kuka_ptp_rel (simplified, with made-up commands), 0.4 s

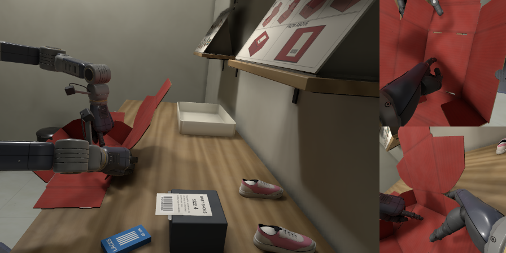R joints 50 56 -71 57 113 -58 0, 602 -182 857, -17 87 -47, 99 12 -12, 96, tips 15 -13 123, 21 105 125, 4 106 125, -13 107 122, -28 105 102. L joints 3 83 -90 52 85 -84 -3, 530 14 847, -36 45 -81, -50 64 58, 0, tips 27 -84 88, 26 -141 100, 5 -40 64, -10 -38 59, -24 -37 55. Torso joints 518. Base. Camera 606 -908 1193, 30 91 -30, 95 -28 9

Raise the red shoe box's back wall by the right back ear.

R: PTP_REL {A1 -0.76, A2 -1.38, A3 2.61, A4 -1.41, A5 -0.81, A6 -2.19, A7 -17.79}
R: SET_index({index_x 1.0, index_y 0.4, index_z -0.6})
L: PTP_REL {A1 -0.02, A2 0.00, A3 0.00, A4 -0.07, A5 0.01, A6 0.00, A7 -0.05}
L: SET_index({index_x 1.6, index_y -8.7, index_z -8.1})
